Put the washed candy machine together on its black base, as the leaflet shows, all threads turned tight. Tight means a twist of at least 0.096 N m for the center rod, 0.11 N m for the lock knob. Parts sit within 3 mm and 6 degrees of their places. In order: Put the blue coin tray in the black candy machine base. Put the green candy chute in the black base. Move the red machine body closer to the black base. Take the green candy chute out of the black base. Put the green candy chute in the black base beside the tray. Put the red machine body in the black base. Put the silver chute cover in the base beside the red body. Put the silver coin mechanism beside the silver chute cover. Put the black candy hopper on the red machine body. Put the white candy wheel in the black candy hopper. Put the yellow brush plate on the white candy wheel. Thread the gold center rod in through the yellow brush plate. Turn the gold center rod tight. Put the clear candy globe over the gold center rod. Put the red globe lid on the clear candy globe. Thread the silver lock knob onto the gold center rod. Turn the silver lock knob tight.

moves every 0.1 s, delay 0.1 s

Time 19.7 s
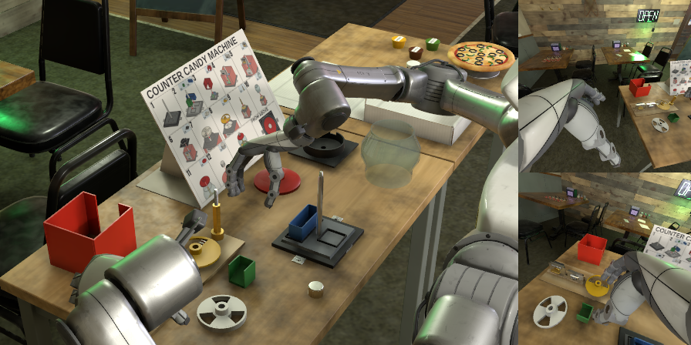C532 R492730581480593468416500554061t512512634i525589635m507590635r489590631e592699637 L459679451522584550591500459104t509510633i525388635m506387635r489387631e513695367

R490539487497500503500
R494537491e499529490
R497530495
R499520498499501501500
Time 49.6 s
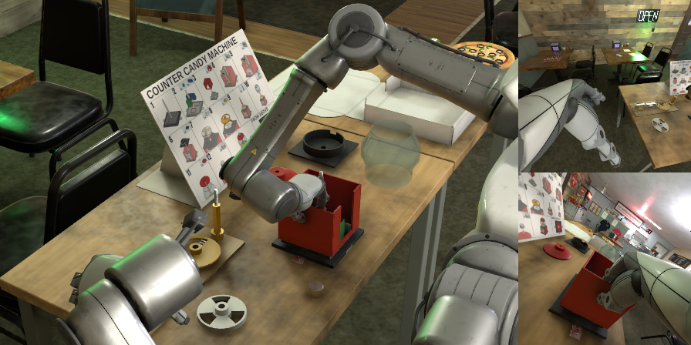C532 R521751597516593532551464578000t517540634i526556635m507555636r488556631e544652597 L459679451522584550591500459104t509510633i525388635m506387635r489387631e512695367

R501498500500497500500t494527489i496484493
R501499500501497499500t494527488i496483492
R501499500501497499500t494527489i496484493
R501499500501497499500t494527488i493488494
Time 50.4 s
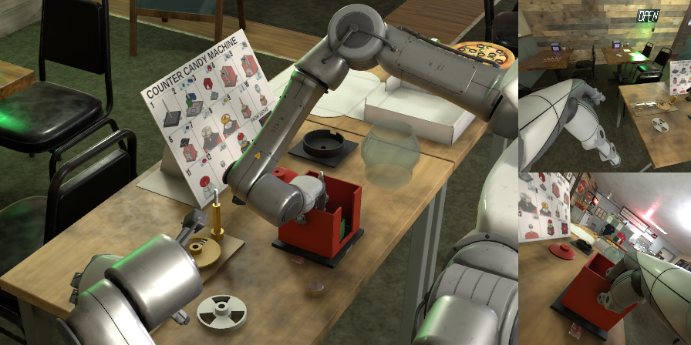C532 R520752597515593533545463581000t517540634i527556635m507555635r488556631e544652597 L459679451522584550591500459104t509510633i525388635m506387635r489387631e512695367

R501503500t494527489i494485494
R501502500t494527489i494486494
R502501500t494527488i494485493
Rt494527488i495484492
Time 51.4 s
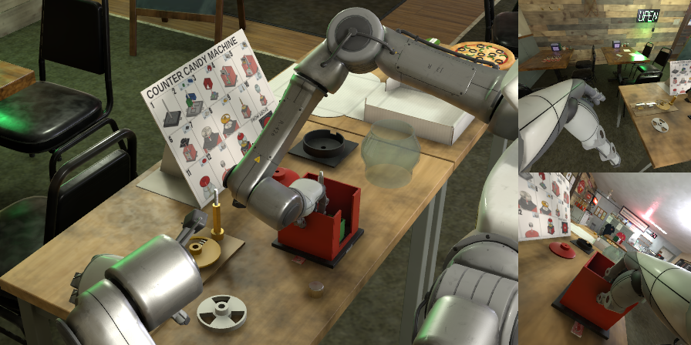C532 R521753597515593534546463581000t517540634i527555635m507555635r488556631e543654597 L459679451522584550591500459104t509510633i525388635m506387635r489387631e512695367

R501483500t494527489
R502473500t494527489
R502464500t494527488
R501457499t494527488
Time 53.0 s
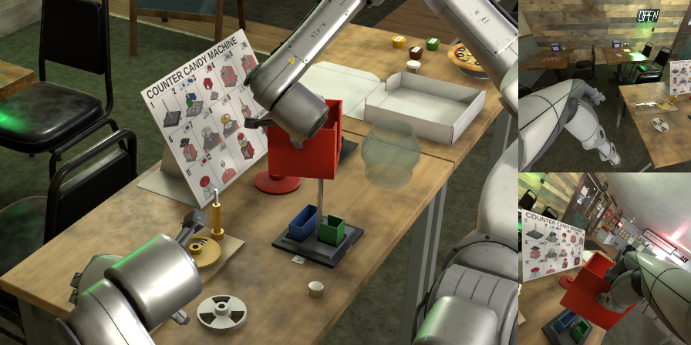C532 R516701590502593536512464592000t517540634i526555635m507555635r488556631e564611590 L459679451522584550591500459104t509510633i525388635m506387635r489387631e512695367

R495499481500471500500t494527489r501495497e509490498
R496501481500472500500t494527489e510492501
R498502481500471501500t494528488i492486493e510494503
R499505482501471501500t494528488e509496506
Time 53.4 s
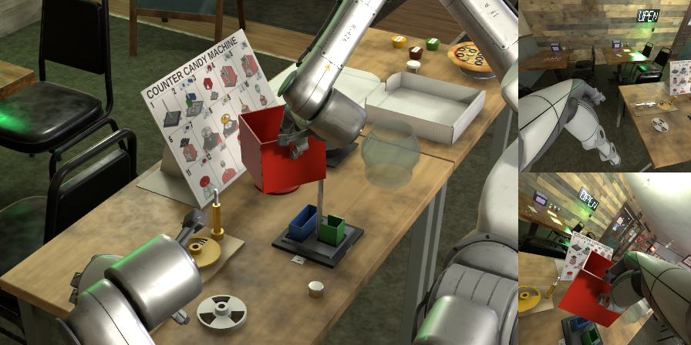C532 R512702581487593534472464589000t517539634i529553634m507555636r489558631e568606589 L459679451522584550591500459104t509510633i525388635m506387635r489387631e512695367

R500508482500472501500t494528488r499494497e507499508
R501513483500473500500t495528488e504503509
R502517484500474501500t495528489i492486493e501507511
R503524486500477501500t495528489i492485493e493513510
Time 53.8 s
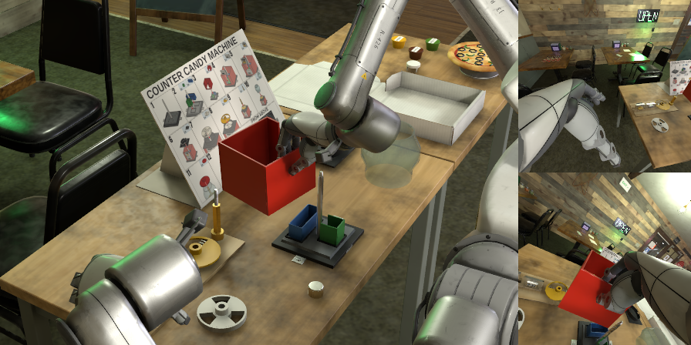C532 R511707572473593524434464566000t517539634i529553635m507555635r488558631e571607594 L459679451522584550591500459104t509510633i525388635m506387635r489387631e512695367

R503530488500481501500t495528489e485520509
R502535492499487501500t495528488e477526507
R502537496499492501500t495527488i500482491r501497499e473531504
R502538499t495528488r501500500e471534502
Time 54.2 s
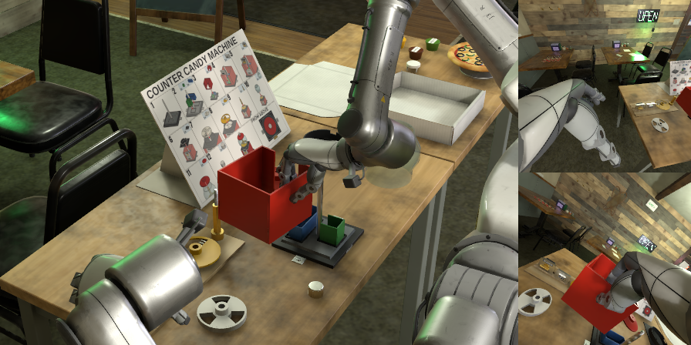C532 R511719567468593517420464549000t517540634i519555635m507554635r488553629e566613596 L459679451522584550591500459104t509510633i525388635m506387635r489387631e512695367

R502538500t494528488i501481491e471537500
R502536500t494528488i496483492r500498499e473538499
R502535501501500501500t494528488i496485493e476537499
R502532501t494528488i497483492e480535499
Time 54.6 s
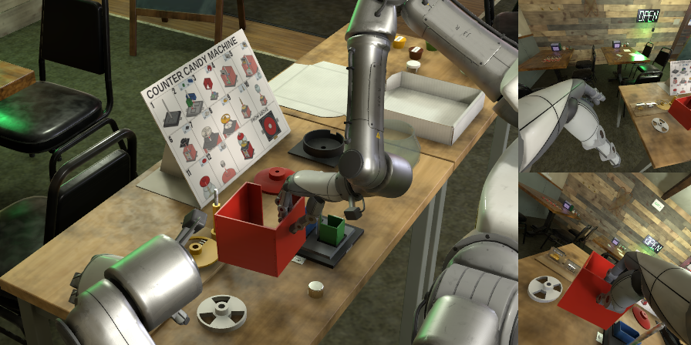C532 R511738567468594515419465547000t517539634i525555635m507555635r489557630e552632597 L459679451522584550591500459104t509510633i525388635m506387635r489387631e512695367

R502528500t494528488i495484492e484531500
R502520500t494528488i493486493e489522499
R502511500t494528488r500495497e493514498
R502503500t494529488i502483492r500498499e497506500
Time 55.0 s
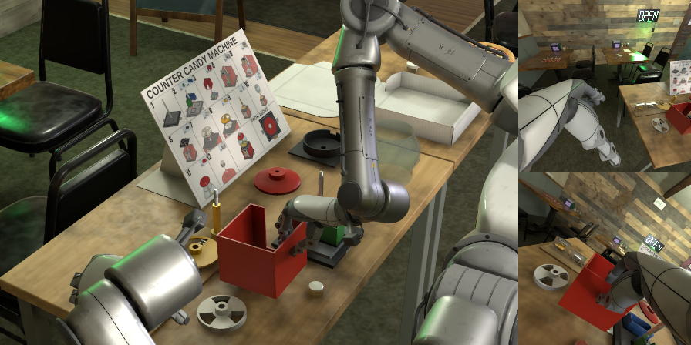C532 R511749567468593515419465546000t517539634i519555635m507554635r489556630e547641596 L459679451522584550591500459104t509510633i525388635m506387635r489387631e512695367

Rt495529488i502481491r500501501e499502500
R501498500500500501500t494528488i501482492m499492496
Rt494528488i498485493r500498499
R501498500500500502500t494529488i497487494m499491495r500494497
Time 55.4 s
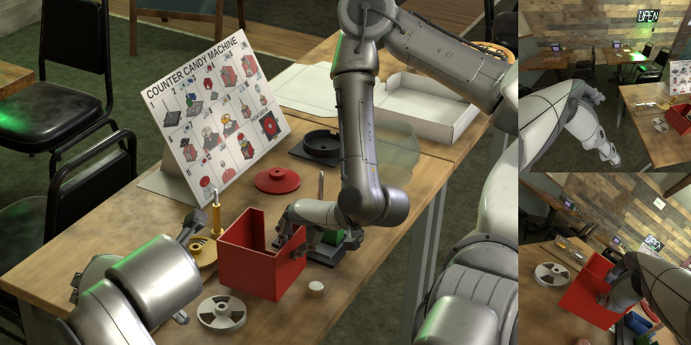C532 R511750567468593515419464546000t517539634i524554635m507555635r489558631e547643597 L459679451522584550591500459104t509510633i525388635m506387635r489387631e512695367

R502499501t494528488
R502501501501499501500t494528488i499484493r500496498
R501503501501497502500t494528488i500483492r500498499
R500504501501496502500t494528488
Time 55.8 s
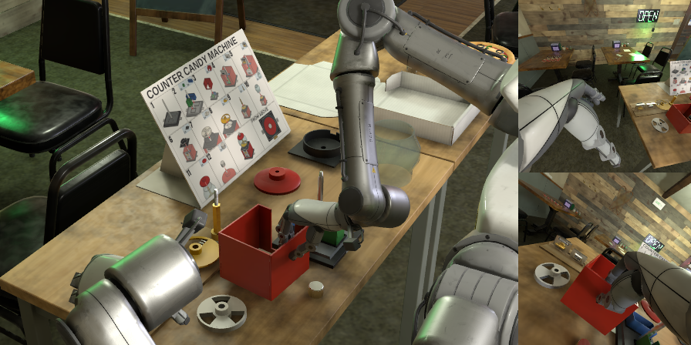C532 R511751567467593515419464545000t517539634i520555635m506553635r489553629e547644597 L459679451522584550591500459104t509510633i525388635m506387635r489387631e512695367

R501505501501497502500t494528488r499500500
R501505501t494528488i498485493r500499500
R501504501t494528488i497488495r500496498
R501504501t494529488i496489495
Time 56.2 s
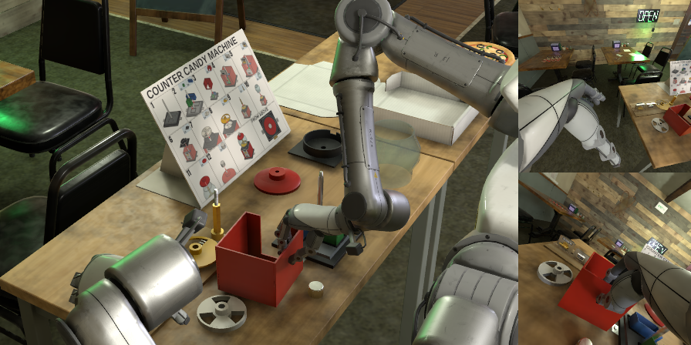C532 R511754567465593514418462542000t517539634i526554635m506554635r488557630e546646597 L459679451522584550591500459104t509510633i525388635m506387635r489387631e512695367

R502503500t494529488i494492497r500494497
R502501500t494529488i496489495
Rt494528488i496487494e497499495
Rt494528488
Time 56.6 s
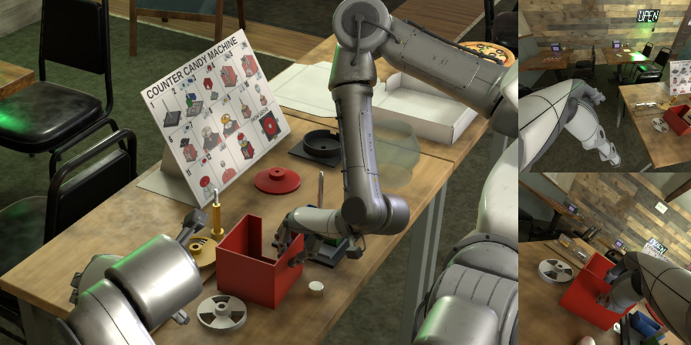C532 R511755567465592514418462542000t517539634i525555635m506554635r489556630e545648598 L459679451522584550591500459104t509510633i525388635m506387635r489387631e512695367

Rt494528488
Rt494528488m499491494
R501500500500499500500t497521492i497490496m500493496r500497498
Rt498507498i499497499m500498499r500499499
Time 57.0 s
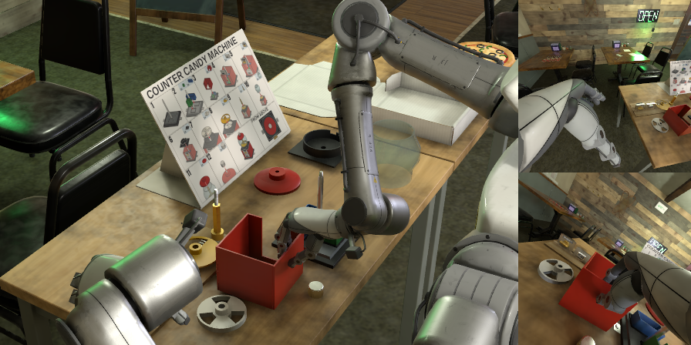C532 R511755567465593514418462542000t517539634i525555635m506554635r489556630e545647597 L459679451522584550591500459104t509510633i525388635m506387635r489387631e512695367

R501499500t500499500i500501500m501500500r500501500
R501498500m500501500
Rt500499500i500501500m500501500r500501500
R501498500m500501500r500501500
R502498501t500498500i500503500m499503500r500503500
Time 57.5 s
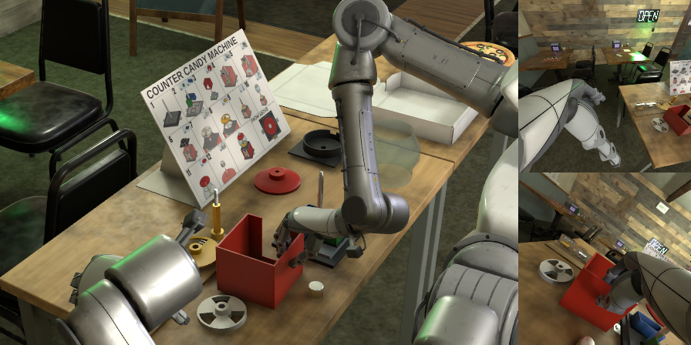C532 R511755567465593514417462542004t516536634i525556635m507556635r489557630e545647597 L459679451522584550591500459104t509510633i525388635m506387635r489387631e512695367

R502497501t499495499i500509500m500508500r500507501
Rt499491500i500514501m500512500r500510501
R501498500t498490500i500514500m500512500r500510501
R501498500t498490500i500512500m500513500r500510501
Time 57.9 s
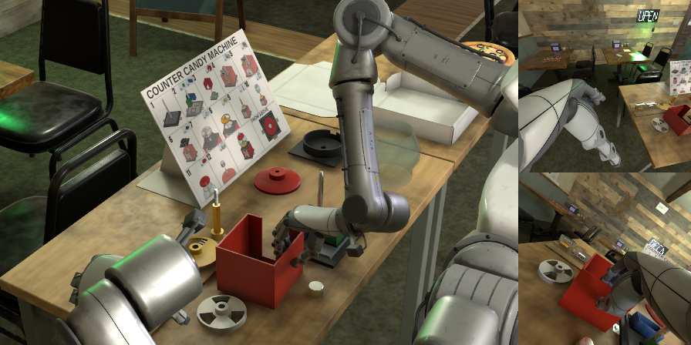C532 R511754567465593514417462542016t515532634i525565636m506563635r489564631e545646597 L459679451522584550591500459104t509510633i525388635m506387635r489387631e512695367

R501497500t498490500i500511499m500513500r500511500
R501494500t498490500i500511500m500513500r500511500
R501485500t498489500i500511500m500512500r500512500
R502475501500501500500t498490500i500510500m500510500r500513500
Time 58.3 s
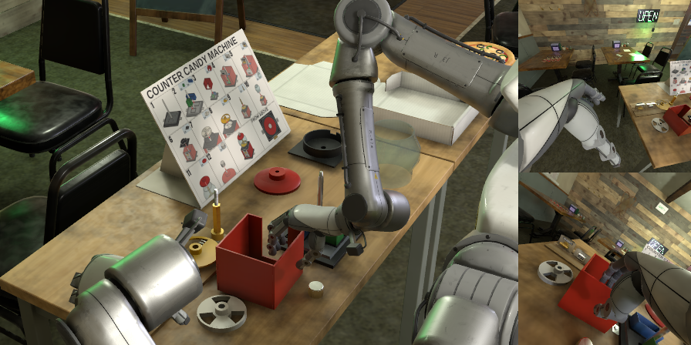C532 R511753567465592514417462542044t513519634i525580635m506580635r489577631e546645597 L459679451522584550591500459104t509510633i525388635m506387635r489387631e512695367

R503465502500502500500t499494500
R503458504499504500500t500499500
R505456509496510499500
R508459515494516499500t500502500
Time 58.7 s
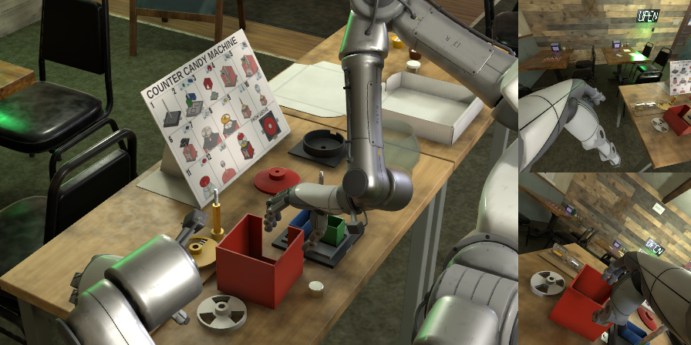C532 R511737569465593515420463546062t512511634i525589635m507589635r489590631e556627599 L459679451522584550591500459104t509510633i525388635m506387635r489387631e512695367

R511465521492523500500
R513471526490528500500e528480513
R515479529488531501500e526488515
R516485530488533502500
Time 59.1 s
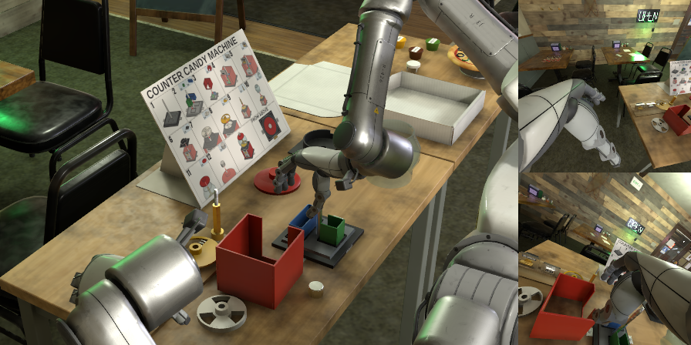C532 R515724576470594514437469572061t512512634i525590635m507589635r489590631e566619603 L459679451522584550591500459104t509510633i525388635m506387635r489387631e512695367

R518491530489534504500
R520494530490534505500
R521497530491533506500
R523499530491533508500e516508517
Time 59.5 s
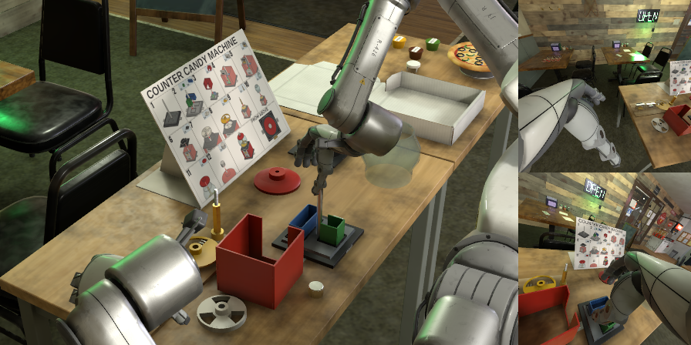C532 R522719589471595512481482596061t512512634i525590635m507589635r489590631e575619611 L459679451522584550591500459104t509510633i525388635m506387635r489387631e512695367

R523501529493533509500e514508515
R523504526494531508500e513510515
R520511522496526507500
R516520518497520506500
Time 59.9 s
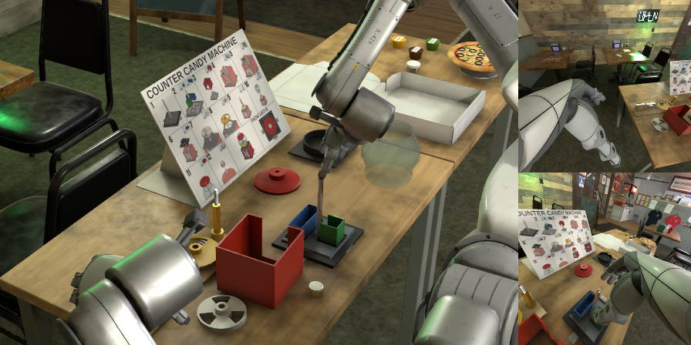C532 R531720601465592516529495596061t512512634i525590635m507589635r489590631e583623618 L459679451522584550591500459104t509510633i525388635m506387635r489387631e512695367

R510532511498513504500
R505541506500507502500
R503543502
R502539500e477527500
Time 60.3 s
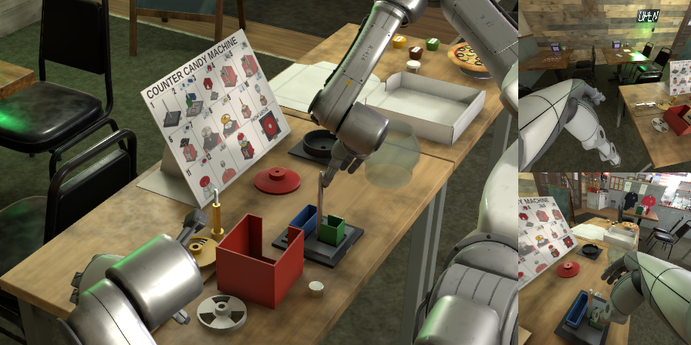C532 R535732606463591521549500587061t512512634i525590635m507589635r489590631e579633622 L459679451522584550591500459104t509510633i525388635m506387635r489387631e512695367

R502529500e483520499
R502518500
R502507500
R502502500
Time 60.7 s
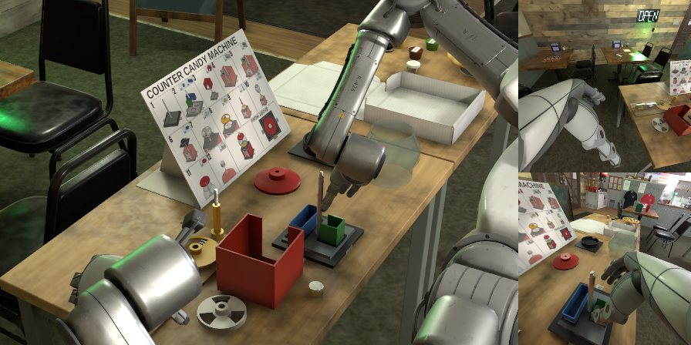C532 R535746606463591521549500587061t512512634i525590635m507589635r489590631e572642622 L459679451522584550591500459104t509510633i525388635m506387635r489387631e512695367

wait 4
R501499500
R500499500
hold
hold
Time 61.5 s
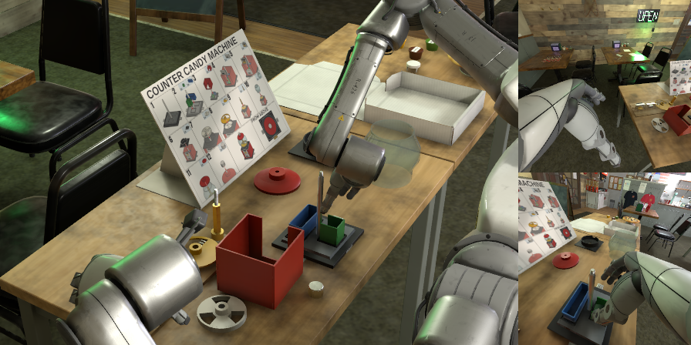C532 R535746606463591521549500587061t512512634i525590635m507589635r489590631e571642622 L459679451522584550591500459104t509510633i525388635m506387635r489387631e512695367

hold
R502503501
R502507500499501500500
R501514500
R501519500
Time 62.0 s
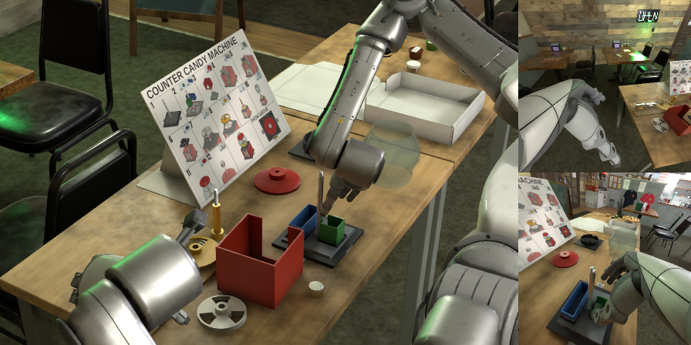C532 R535748606464591521550500587061t512512634i525590635m507589635r489590631e571644623 L459679451522584550591500459104t509510633i525388635m506387635r489387631e512695367

R501523500500501501500
R501523500
R502520500
R502516500
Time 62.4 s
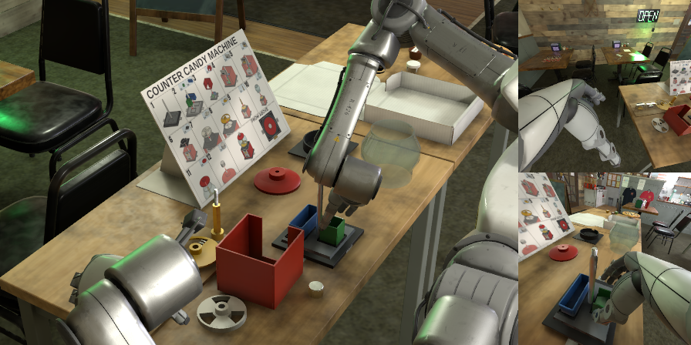C532 R535758606463591521550500586061t512512634i525590635m507589635r489590631e567651623 L459679451522584550591500459104t509510633i525388635m506387635r489387631e512695367

R502510500
R501505500
hold
R501500500
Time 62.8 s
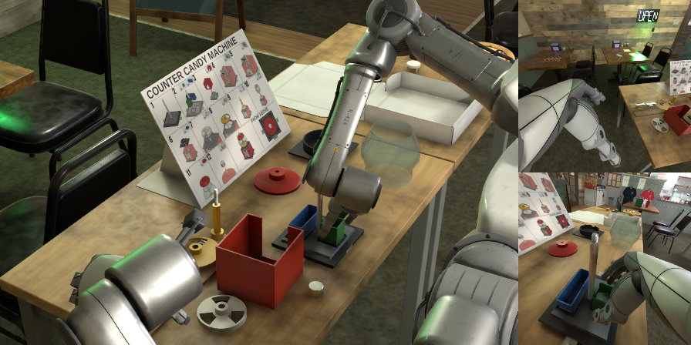C532 R535762606463591521550500586061t512512634i525590635m507589635r489590631e565656622 L459679451522584550591500459104t509510633i525388635m506387635r489387631e512695367

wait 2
Rt500501500i500498500m500498500r500498500
Rt501505500i500494500m500495500r500495500
Rt501508500i500491500m500492500r500491500
Rt502510500i500490500m500490500r500490500
Rt502511500i500489500m500489500r500489500
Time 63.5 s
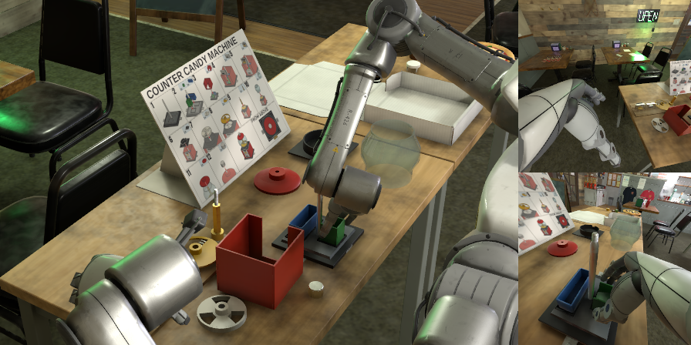C532 R535762606463591521550500586049t513518634i525583635m506583635r489583631e565656622 L459679451522584550591500459104t509510633i525388635m506387635r489387631e512695367

Rt502510500i500495500m500493500r500494500
Rt501503500i500495500m500495500r500496500
Rt500506498i499496499m500499499r500499500
Rt501515496i499492498m500496498r500498500
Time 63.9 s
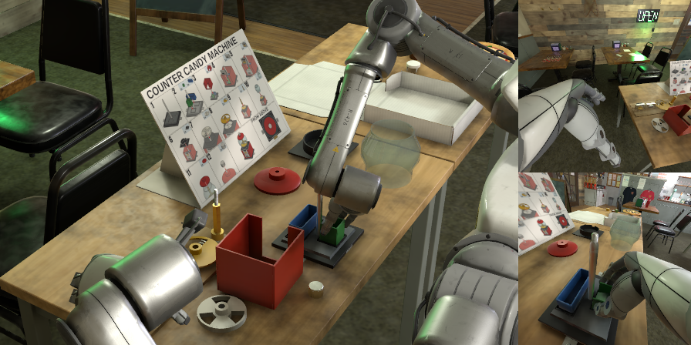C532 R535762606463591521550500586037t514523635i525577636m507577636r489577631e565656622 L459679451522584550591500459104t509510633i525388635m506387635r489387631e512695367

Rt502523494i498489497m500495498r500497499
Rt502522494m500494498
R501497500t502523494i499487497m500492498
R501494501t502522494
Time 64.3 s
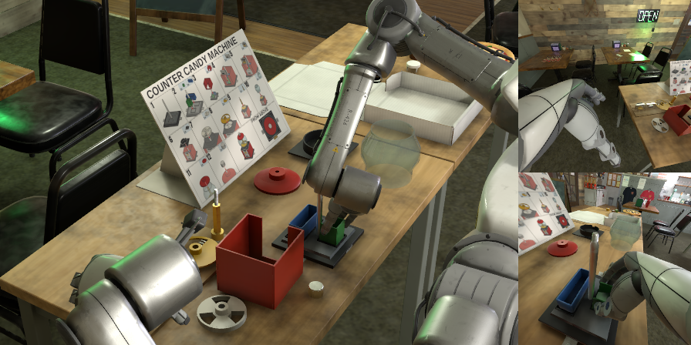C532 R535762606463591521550500586035t514525634i524576635m507576635r489576631e565656622 L459679451522584550591500459104t509510633i525388635m506387635r489387631e512695367

R502488501t501522494
R502481500t501522494e505483499
R502474500t501522494
R501471500t501522494
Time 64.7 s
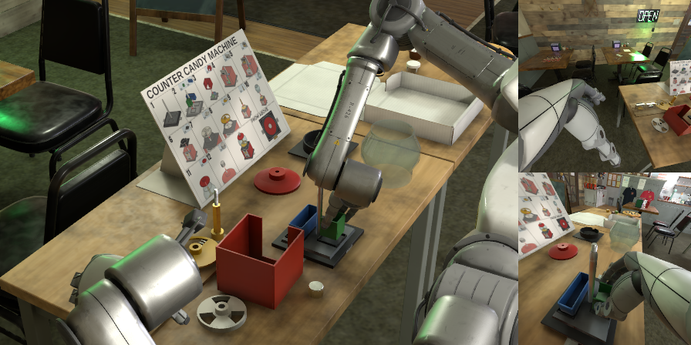C532 R535758606463591521550501586035t514525634i525575635m507576635r489576631e567652622 L459679451522584550591500459104t509510633i525388635m506387635r489387631e512695367

R501476500t501522494
R501483500t501522494
R501491500t501522494
Rt501522494
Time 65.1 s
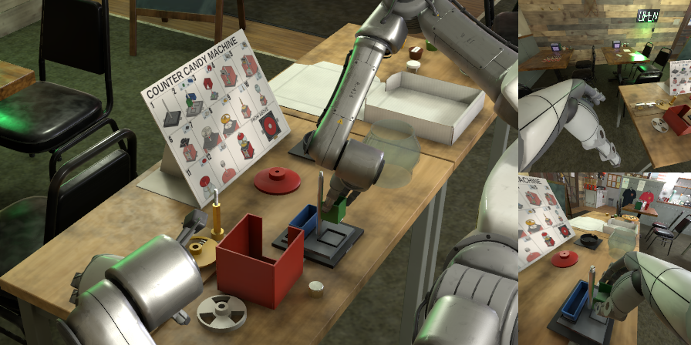C532 R535747606463591521550501586035t514525634i525575635m507576635r489576631e571644623 L459679451522584550591500459104t509510633i525388635m506387635r489387631e512695367

Rt501522494
Rt501522494
R501498501t501522494
R501493501t501522494
R501485500t501522494
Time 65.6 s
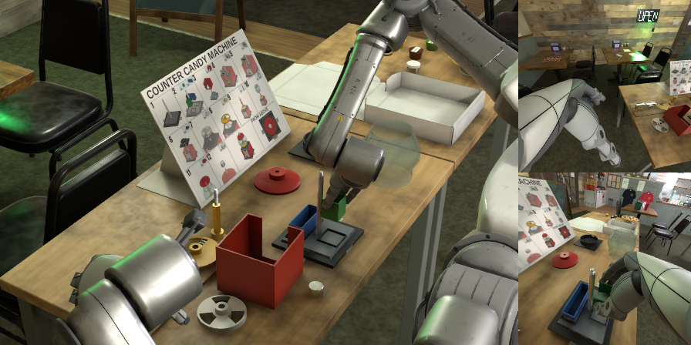C532 R535746606463591521550500586035t514525634i525575635m507576635r489576631e571643623 L459679451522584550591500459104t509510633i525388635m506387635r489387631e512695367

R502473500t501522494
R502461500t501522494
R501451500t501522494e525465497
R501447500t501522494e528464495
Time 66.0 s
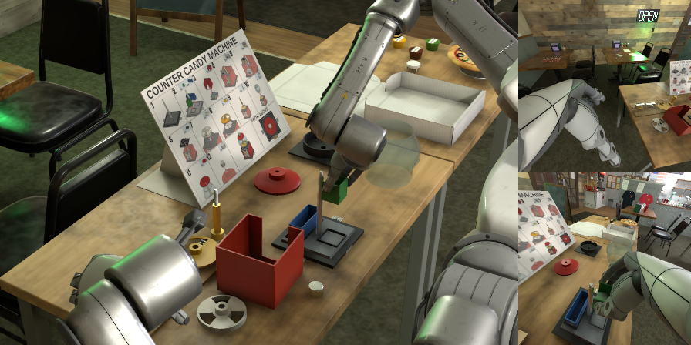C532 R535733606463590521550501586035t514525634i525575635m507576635r489576631e577635623 L459679451522584550591500459104t509510633i525388635m506387635r489387631e512695367

R503450502500503500500t501522494e527471496
R504456505500506500500t501522494e524478498
R505468509499512500500t501522494e516487499
R508481513499518500500t501522494e508495500
